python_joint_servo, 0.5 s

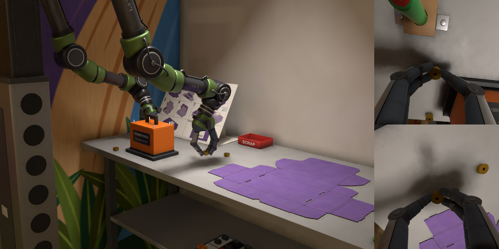R joints 6 13 64 9 -108 12, 487 -244 850, 13 0 -99, 94 -31 13, 15, tips 0 -17 145, 12 14 146, -12 15 146. L joints -3 11 61 42 -74 82, 508 129 831, 0 0 -100, 3 -100 0, 14, tips 0 15 144, 12 -15 146, -12 -15 146. Torso joints 813. Base. Camera -584 -1236 1285, 68 70 -22, 72 -70 1
right.servo_j([0.102, 0.223, 1.114, 0.156, -1.887, 0.204])
right.gripper.move(0.015)
right.move_thumb(0.000, -0.017, 0.145)
right.move_index(0.012, 0.014, 0.146)
right.move_middle(-0.012, 0.015, 0.146)
left.servo_j([-0.049, 0.196, 1.068, 0.730, -1.287, 1.431])
left.gripper.move(0.014)
left.move_thumb(0.000, 0.015, 0.144)
left.move_index(0.012, -0.015, 0.146)
left.move_middle(-0.012, -0.015, 0.146)
torso.move(0.813)
base.move(0.000, 0.000, 0.000)

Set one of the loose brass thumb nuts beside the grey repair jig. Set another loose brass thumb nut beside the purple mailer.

right.servo_j([0.111, 0.444, 0.650, 0.097, -1.780, 0.133])
right.gripper.move(0.014)
right.move_thumb(0.000, -0.018, 0.145)
right.move_index(0.012, 0.015, 0.146)
right.move_middle(-0.012, 0.016, 0.147)
left.servo_j([-0.045, 0.221, 0.982, 0.747, -1.260, 1.363])
left.gripper.move(0.021)
left.move_thumb(0.000, 0.020, 0.144)
left.move_index(0.012, -0.019, 0.146)
left.move_middle(-0.012, -0.019, 0.146)
